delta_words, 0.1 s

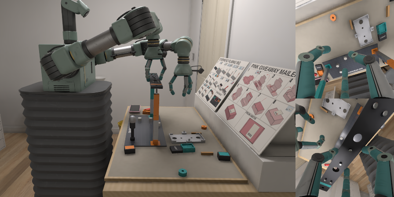R 38 161 1043, 6 100 1, -100 6 -3, 74, tips 0 -28 151, 42 33 146, -42 32 147. L 184 242 1052, 2 100 -7, 20 -7 -98, 61, tips 0 19 149, 43 -24 146, -42 -23 147. Base. Camera 455, 0 25 97, 100 -1 0

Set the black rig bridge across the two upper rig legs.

R down 5 tipaway 0 close 15t500523492i500489500m500489500 L right 0 tipaway 0 close 1t500500500i500500500m500500500 B500500500
